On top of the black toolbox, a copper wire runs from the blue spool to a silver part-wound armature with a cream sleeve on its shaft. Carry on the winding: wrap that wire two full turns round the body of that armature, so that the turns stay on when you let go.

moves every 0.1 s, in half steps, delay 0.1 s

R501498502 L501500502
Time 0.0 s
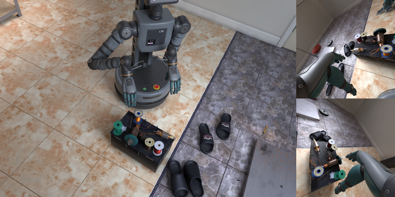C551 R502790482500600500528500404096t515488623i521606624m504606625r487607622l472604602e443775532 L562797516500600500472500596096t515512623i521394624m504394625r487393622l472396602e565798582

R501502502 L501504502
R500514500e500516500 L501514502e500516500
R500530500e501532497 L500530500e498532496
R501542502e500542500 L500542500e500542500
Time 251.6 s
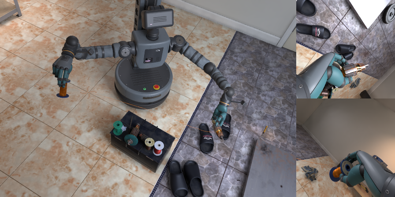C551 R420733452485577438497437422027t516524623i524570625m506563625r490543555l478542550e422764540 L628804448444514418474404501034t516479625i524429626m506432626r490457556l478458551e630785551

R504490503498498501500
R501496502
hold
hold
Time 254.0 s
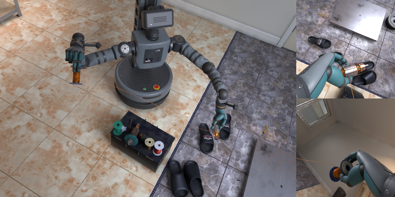C551 R437712455498546411515412454027t516524623i524570625m506563625r490543555l478542550e426773531 L630812451457571444423439482034t516479625i524429626m506432626r490457556l478458551e623774540

R534458506481492502500 L499504503511518472500
R533458504481492502500 L498504501510520475500
R531458505481492502500 L498504501509522476500
R529460506483492501500 L496502500509524476500
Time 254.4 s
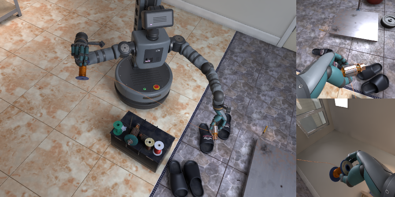C551 R444703456503534406519407467027t516524623i524570625m506563625r490543555l478542550e425770532 L630814452465583457410457490034t516479625i524429626m506432626r490457556l478458551e620773537

R530460503483492501500 L493502499509524476500
R530458503483494501500 L495504498507526477500
R532458502483494501500 L495502498506526480500e496496497
R530460503485494501500 L492502497507528481500
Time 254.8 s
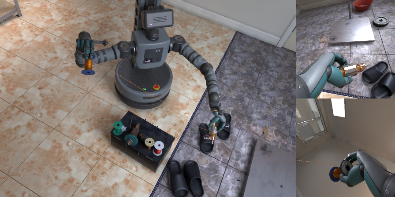C551 R451695456507522403522404480027t516524623i524570625m506563625r490543555l478542550e427768529 L629816451473591469404474506034t516479625i524429626m506432626r490457556l478458551e618772536

R528460502485494501500 L491498495507530481500
R528460502485496501500 L489500496505530482500
R528460502485496501500 L488498494504530485500
R527460501487496500500 L488498494505530487500
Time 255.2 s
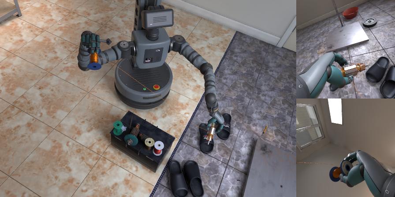C551 R458686456511512401523403491027t516524623i524570625m506563625r490543555l478542550e432766521 L626816451480596480405486527034t516480625i524429626m506432626r490457556l478458551e618772535

R524462500487498500500 L488496493503532488500
R524462500487498500500 L485498492501534488500
R526462499487498500500 L484502494502532490500
R528462498487498502500t500526492 L480506494501532493500e503500501
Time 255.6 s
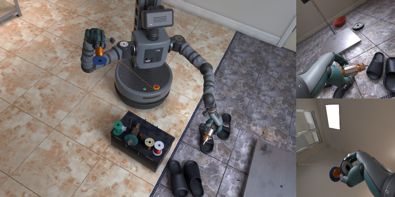C551 R463678455514502401523403501027t516524623i524570625m506563625r490543555l478542550e438764515 L623817449486598487413494549034t516480625i524429626m506432626r490457556l478458551e618772535

R527462496489498501500 L478508495502534495500
R529464495489498501500 L476508496501536497500
R531464494489498501500 L472514498502536499500
R531466494489500501500 L471516498501534502500
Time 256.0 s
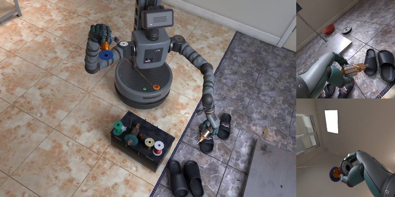C551 R470670454515495401523403509027t515524623i524570625m506563625r490543555l478542550e444760510 L618819448487599493429495570034t516480625i524429626m506432626r490457556l478458551e618773536

R533464495489500501500 L469516499500534504500
R535464494491500500500 L468516502501534506500
R537464494491500500500 L466516503499534507500
R538464495490500502500 L464516504498534510500
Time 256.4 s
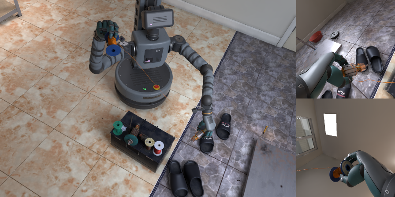C551 R477662452515488402524404515027t515524623i524570625m506563625r490543555l478542550e451755506 L611823447483598498449493586034t516480625i524429626m506432626r490457556l478458551e619775536

R540464496490500502500 L462516505496534511500
R543464497489498501500 L461516505495532513500
R549464497489498501500 L459516506496532515500
R552464497490500502500 L456518510497532517500
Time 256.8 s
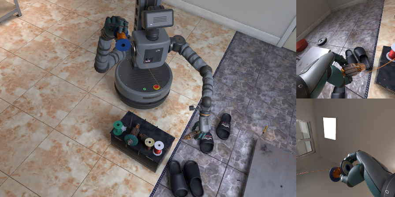C551 R488653450517481403525406523027t515524623i524570625m506563625r490543555l478542550e460748502 L601828448474596502476492597034t516479625i524429626m506432626r490457556l478458551e619781538

R555464500488500503500 L454518511498530519500
R558466501488500503500 L453516513496530520500e492520497
R559468503490500502500t502526492m500489495 L450514515494530520500
R560468505490500502500 L450514515495528522500
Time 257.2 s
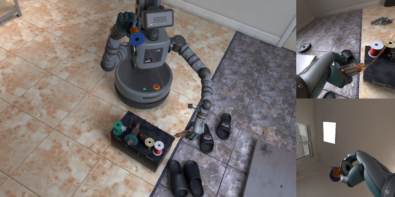C551 R499647450517475405527408529027t515524623i524570625m506563625r490543555l478542550e467744501 L591831450463593506498492600034t516479625i524429626m506432626r490457556l478458551e618784538

R561470507488500503500 L448514516496526524500
R563472508489500505500 L445514519496526524500
R568476508491500504500 L443512520496526524500
R571478510491498504500 L441512521497524526500
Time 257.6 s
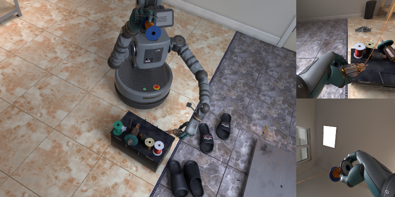C551 R513641451518469407530412535027t515524623i524570625m507563625r490543555l478542550e477739502 L579835454449585512519497598034t516479625i524429626m506432626r490457556l478458551e615790538

R571482510492498506500 L444512522498522523500
R561486511492500506500 L454510520498518519500
R543492511 L467504515498514514500
R520496506496500502500 L485502510500506509500
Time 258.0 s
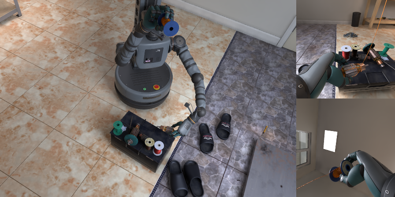C551 R527637453520465409534415540027t515524623i524570625m507563625r490543555l478542550e486734503 L568838458439577519534503594034t516479625i524429626m506432626r490457556l478458551e610796536

hold
L501498502500500500500
R499498503
R499500503 L498498501
R498504501 L497504499
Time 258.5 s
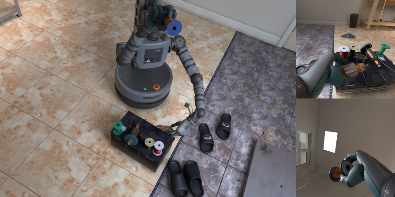C551 R529637453521464409534416541027t515524623i524570625m507563625r490543555l478542550e488734503 L566838459438576520535504594034t516479625i524429626m506432626r490457556l478458551e609797536

R495512498 L496510497
R494520496 L494518496
R495524494 L494524496
R495526494 L496528495
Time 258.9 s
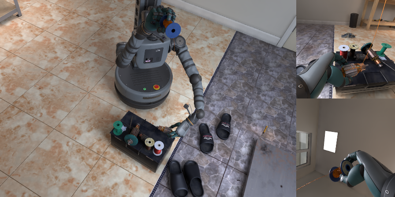C551 R528640453521464409534416541027t515524623i524570625m507563625r490543555l478542550e487737502 L566841458438576520535504594034t516479625i524429626m506432626r490457556l478458551e606798535

R494528496t503526493 L496528495
R495526498 L496524495
R496524497 L496520497
R498518501 L497516499
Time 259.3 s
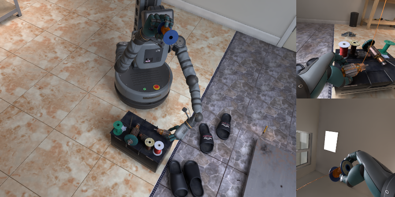C551 R527647451521464409534416541027t516524623i524570625m507563625r490543555l478542550e485744499 L565847456438576521535504594034t516479625i524429626m506432626r490457556l478458551e600798532

R500512500 L498512501
R501506502 L499506503
R499504503 L499502503
hold
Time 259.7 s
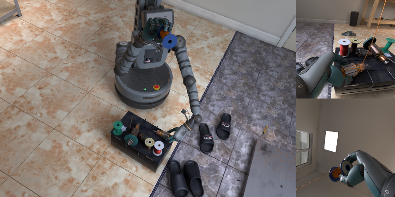C551 R527650451521464409534416541027t516524623i524570625m507563625r490543555l478542550e485747497 L564851456438576520535504594034t516479625i524429626m506432626r490457556l478458551e596797530

hold
R501498502
hold
R501498502 L500498504
R501500502
L500498504
R501500502 L500500504
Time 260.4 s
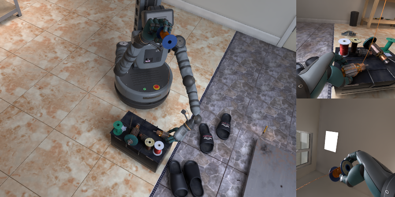C551 R527651451521464409534416541027t516524623i524570625m507563625r490543555l478542550e485748497 L564851456438576520535504594034t516479625i524429626m506432626r490457556l478458551e595797529

Le476488487
R499500503
R499500503 L496500506e484490490
R499500503 Le494498496
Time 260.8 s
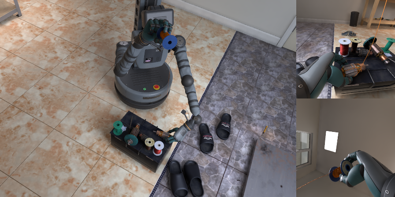C551 R527651451521464409534416541027t516524623i524570625m507563625r490543555l478542550e485748497 L564852456438575521535504594034t516479625i524429626m506432626r490457556l478458551e592795528

L500498504
R502500504 L501500506
hold
R501500502 L499500507e512512507
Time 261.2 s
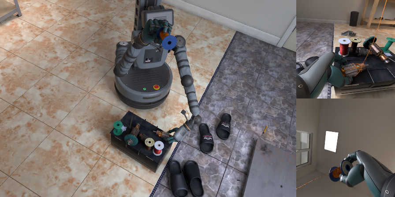C551 R527652451521464409534416541027t516524623i524570625m507563625r490543555l478542550e485749497 L564852456438576520535504593034t516479625i524429626m506432626r490457556l478458551e591795527

Le517516512
L499502507
hold
L501494502
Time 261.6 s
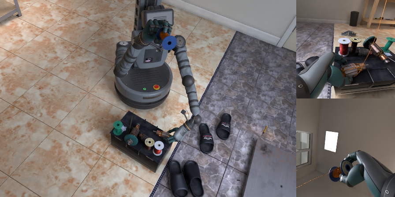C551 R527652451521464409534416541027t516524623i524570625m507563625r490543555l478542550e485749497 L564852456438576520535504594034t516479625i524429626m506432626r490457556l478458551e594797529

Le484486490
hold
hold
hold
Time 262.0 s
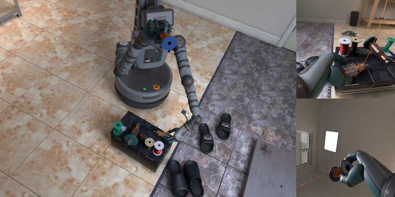C551 R527652451521464409534416541027t516524623i524570625m507563625r490543555l478542550e485749497 L564852456438576520535504594034t516479625i524429626m506432626r490457556l478458551e592795527

Rt501526493
hold
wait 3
L498498505e493498494
R499500503 L498500505e497502499
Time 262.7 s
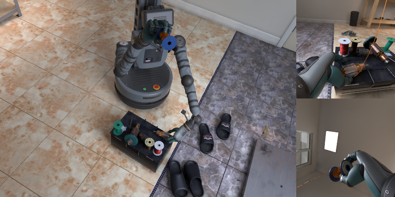C551 R527652451521464409534416541027t516524623i524570625m507563625r490543555l478542550e485749497 L564852456438576520535504594034t516479625i524429626m506432626r490457556l478458551e592795527

hold
hold
hold
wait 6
R504500503502498499500
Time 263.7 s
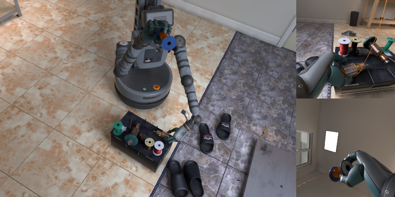C551 R527652451521464409534416541027t516524623i524570625m507563625r490543555l478542550e485750496 L564852456438576520535504594034t516479625i524429626m506432626r490457556l478458551e591795527

R509510505505496502500
R517524508510492506500 L499500507
R526540517514488511500
R534550526518484514500
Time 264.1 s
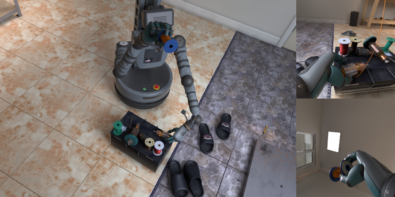C551 R529656452526470408535414538027t516524623i524570625m507563625r490543555l478542550e484751496 L564852456438575520535504594034t516479625i524429626m506432626r490457556l478458551e592795528

R536554529520482515500 Le494498496
R534556530518484516500
R530558530518486516500
R531560527519486517500
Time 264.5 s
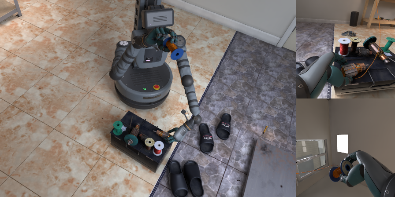C551 R537670458539486409541414531027t516524623i524570625m507563625r490543555l478542550e479754496 L564852456438576520535504594034t516479625i524429626m506432626r490457556l478458551e592796528

R529558528519486517500
R529560528517486516500
R527560529517486516500
R526562527517488516500
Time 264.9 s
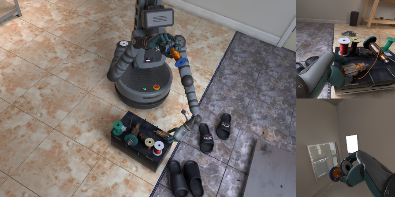C551 R544684464549504413549416524027t516524623i524570625m507563625r490543555l478542550e476758495 L564852456438576520535504594034t516479625i524429626m506432626r490457556l478458551e592796528

R524562528517488516500
R522562527517488516500
R519564526517490516500
R516564524515490517500
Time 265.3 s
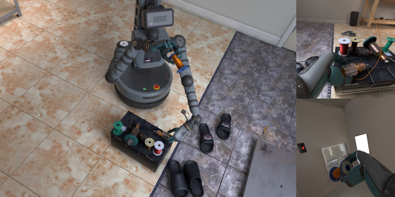C551 R549699470555521419557420518027t516524623i524570625m507563625r490543555l478542550e473761495 L564852456438576520535504594034t516479625i524429626m506432626r490457556l478458551e592796528

R511552519513492514500
R504536514510496511500
R502518508505498506500
hold
